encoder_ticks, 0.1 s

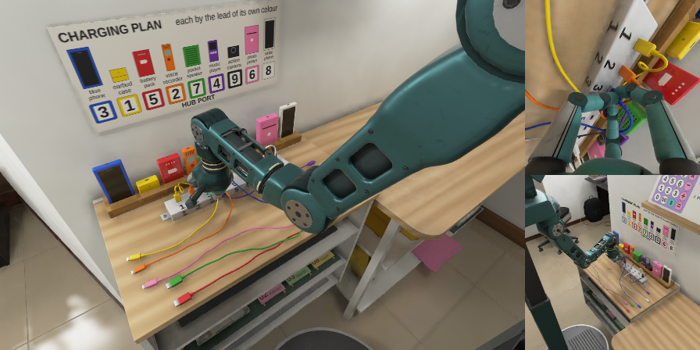R joints -14 19 83 3 -107 14, 554 103 51, 58 2 -81, 81 -1 58, 4, tips 0 1 144, 12 7 151, -14 8 151. Torso joints 752. Base. Camera 10 283 592, 61 -42 -67, -55 -83 1
1893,2269,2994,2079,835,2208,4,0,1,144,12,7,151,-14,8,151,752,0,0,2048

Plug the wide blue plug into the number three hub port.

1893,2269,2972,2079,852,2207,18,0,12,137,-18,-10,127,17,-10,127,752,0,0,2048
